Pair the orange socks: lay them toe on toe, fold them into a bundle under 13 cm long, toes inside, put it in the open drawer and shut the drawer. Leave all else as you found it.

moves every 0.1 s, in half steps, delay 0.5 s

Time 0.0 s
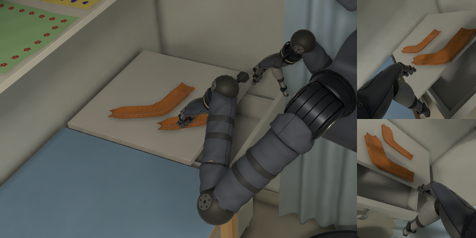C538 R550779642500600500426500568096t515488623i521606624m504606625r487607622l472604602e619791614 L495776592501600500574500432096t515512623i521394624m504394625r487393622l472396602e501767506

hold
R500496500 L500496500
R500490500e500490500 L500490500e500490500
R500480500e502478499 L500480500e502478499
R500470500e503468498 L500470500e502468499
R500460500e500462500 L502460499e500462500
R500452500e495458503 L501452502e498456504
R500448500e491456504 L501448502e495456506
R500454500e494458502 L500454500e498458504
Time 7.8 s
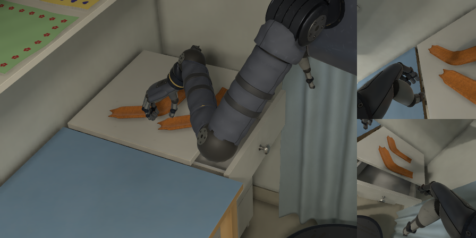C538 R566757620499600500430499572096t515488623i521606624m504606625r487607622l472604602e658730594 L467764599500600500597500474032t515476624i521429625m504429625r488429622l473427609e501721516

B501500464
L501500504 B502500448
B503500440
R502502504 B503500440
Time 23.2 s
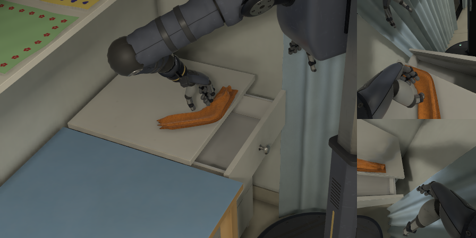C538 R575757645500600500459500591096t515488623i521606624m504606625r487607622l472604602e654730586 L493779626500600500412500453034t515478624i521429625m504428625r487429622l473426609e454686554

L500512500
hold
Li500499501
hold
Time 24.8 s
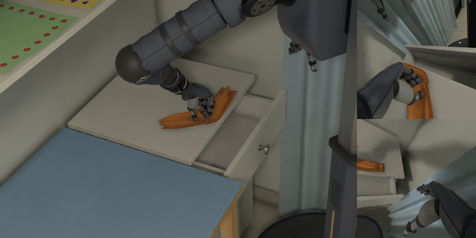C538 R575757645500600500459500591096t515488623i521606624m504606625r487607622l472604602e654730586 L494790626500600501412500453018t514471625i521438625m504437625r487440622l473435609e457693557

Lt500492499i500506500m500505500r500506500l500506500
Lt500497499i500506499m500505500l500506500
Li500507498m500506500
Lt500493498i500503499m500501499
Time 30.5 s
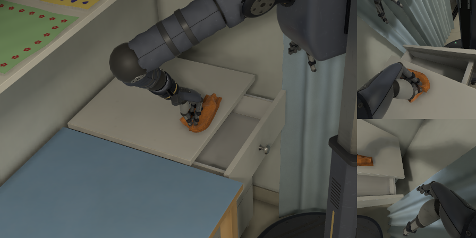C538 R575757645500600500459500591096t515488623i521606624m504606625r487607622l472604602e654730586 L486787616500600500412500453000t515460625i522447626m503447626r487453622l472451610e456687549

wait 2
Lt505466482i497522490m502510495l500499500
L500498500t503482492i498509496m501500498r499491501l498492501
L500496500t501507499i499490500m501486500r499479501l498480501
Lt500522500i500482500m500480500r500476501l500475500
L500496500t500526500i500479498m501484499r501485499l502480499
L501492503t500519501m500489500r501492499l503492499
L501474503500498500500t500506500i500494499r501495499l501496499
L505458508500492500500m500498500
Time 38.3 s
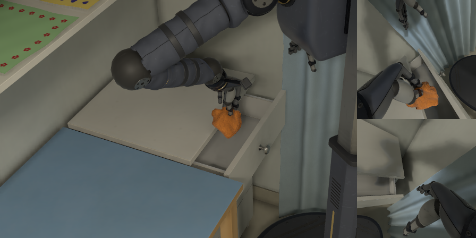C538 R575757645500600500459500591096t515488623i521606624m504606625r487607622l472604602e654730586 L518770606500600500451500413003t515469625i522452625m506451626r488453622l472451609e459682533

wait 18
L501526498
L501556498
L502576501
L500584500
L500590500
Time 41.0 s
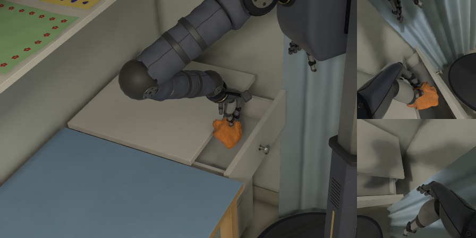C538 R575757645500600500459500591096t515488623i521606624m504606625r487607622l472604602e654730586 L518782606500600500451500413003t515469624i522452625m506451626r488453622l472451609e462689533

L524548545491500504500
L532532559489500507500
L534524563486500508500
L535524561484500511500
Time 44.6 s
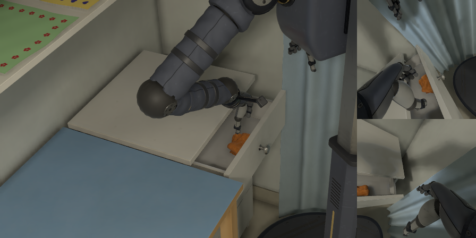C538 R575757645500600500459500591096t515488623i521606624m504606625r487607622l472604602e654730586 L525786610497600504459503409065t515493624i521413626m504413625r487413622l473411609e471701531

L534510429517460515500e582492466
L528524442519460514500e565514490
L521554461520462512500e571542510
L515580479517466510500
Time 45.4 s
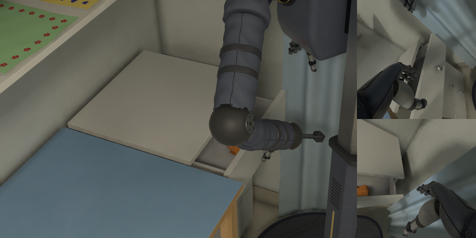C538 R575757645500600500459500591096t515488623i521606624m504606625r487607622l472604602e654730586 L536789580469592523514528405065t515493624i521413626m504413625r487413622l473411609e512698499

L500522500500494500500
hold
hold
hold
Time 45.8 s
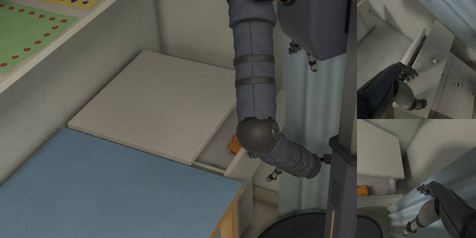C538 R575757645500600500459500591096t515488623i521606624m504606625r487607622l472604602e654730586 L538808579458587526530540413065t515493624i521413626m504413625r487413622l473411609e526712507

L486500508
L472500516
L465500519
L464500520
L454500526l499499500
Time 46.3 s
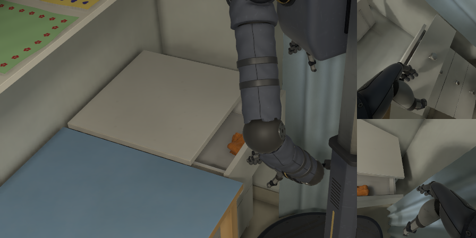C538 R575757645500600500459500591096t515488623i521606624m504606625r487607622l472604602e654730586 L538812579457587525534541415065t515493624i521413626m504413625r487413622l473411609e530717512

L444502531l498499500
L440502533500500500500l497498500
L440500534l497497500
L441500532l497497499
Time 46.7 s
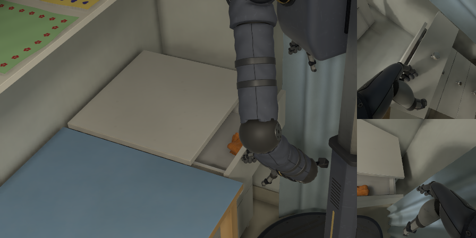C538 R575757645500600500459500591096t515488623i521606624m504606625r487607622l472604602e654730586 L533812581457587524533541415065t515493624i521413626m504413625r487413622l474413609e528717512

L444500531
L451500526l496495498
L461500521l496495499
L470500515
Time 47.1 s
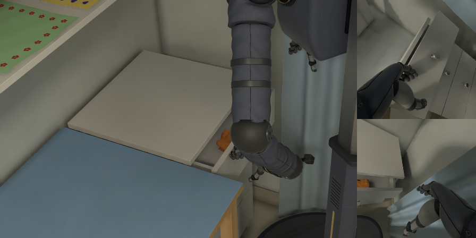C538 R575757645500600500459500591096t515488623i521606624m504606625r487607622l472604602e654730586 L523812587456587525533541415065t515493624i521413626m504413625r488413622l474413610e522717513

L476498513l496494498
L479498511l497494498
L485500509l500499499
L489500507l501501500
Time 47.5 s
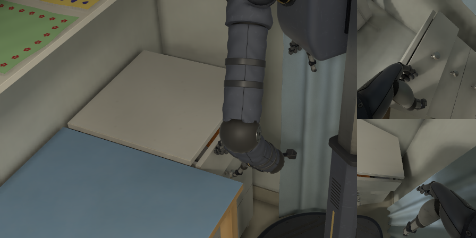C538 R575757645500600500459500591096t515488623i521606624m504606625r487607622l472604602e654730586 L512812593457587525533541415065t515493624i521413626m504413625r488413622l474414610e517718515

hold
Ll499500500
Lr499498499l500499500
L497500501
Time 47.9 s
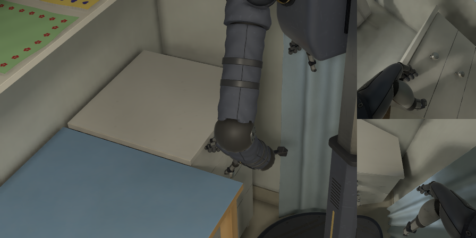C538 R575757645500600500459500591096t515488623i521606624m504606625r487607622l472604602e654730586 L507812596456587525534541415065t515493624i521413626m504413625r488413622l470409609e514718516

L515500491l499498500
L537496478
L556486466
L559468461l500501500
L542440462
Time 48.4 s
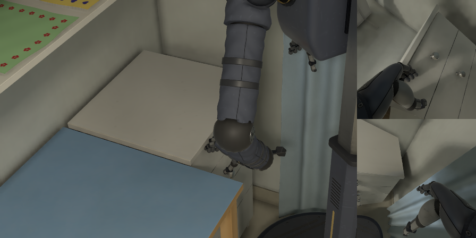C538 R575757645500600500459500591096t515488623i521606624m504606625r487607622l472604602e654730586 L506812596456587525533541415065t515493624i521413626m504413625r488415622l473412609e514719517

L520418468r500501500e498444445
L507408474
L502410478
L499426483
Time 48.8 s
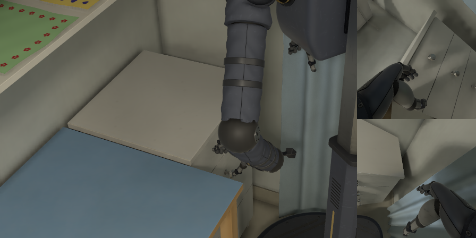C538 R575757645500600500459500591096t515488623i521606624m504606625r487607622l472604602e654730586 L515810591457587525534541415065t515493624i521413626m504413625r487413621l472410609e517717514

L498448487
L500472493
hold
hold
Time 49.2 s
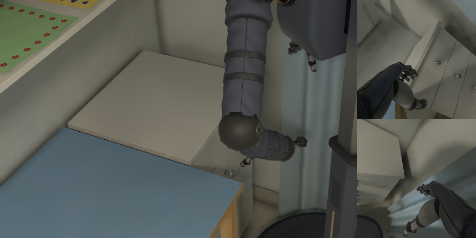C538 R575757645500600500459500591096t515488623i521606624m504606625r487607622l472604602e654730586 L519792584457587524534541415065t515493624i521413626m504413625r487413621l472411609e517706503

hold
hold
hold
hold
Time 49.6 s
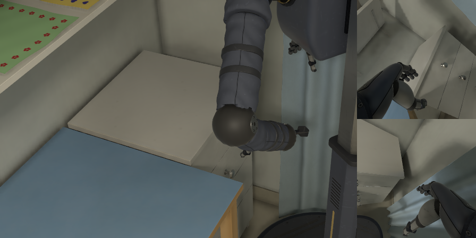C538 R575757645500600500459500591096t515488623i521606624m504606625r487607622l472604602e654730586 L519783582457587525533541415065t515493624i521413626m504413625r487413621l472411609e514698498

hold
hold
hold
hold
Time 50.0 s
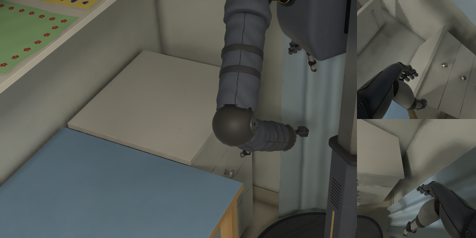C538 R575757645500600500459500591096t515488623i521606624m504606625r487607622l472604602e654730586 L519783582457587525533541415065t515493624i521413626m504413625r487413621l472411609e514698498

hold
hold
hold
hold
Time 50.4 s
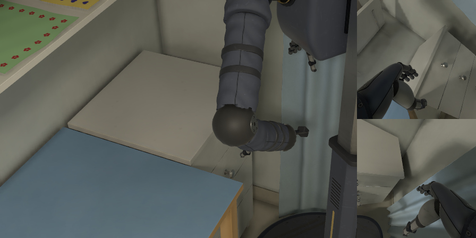C538 R575757645500600500459500591096t515488623i521606624m504606625r487607622l472604602e654730586 L519783582457587525533541415065t515493624i521413626m504413625r487413621l472411609e514698498

done
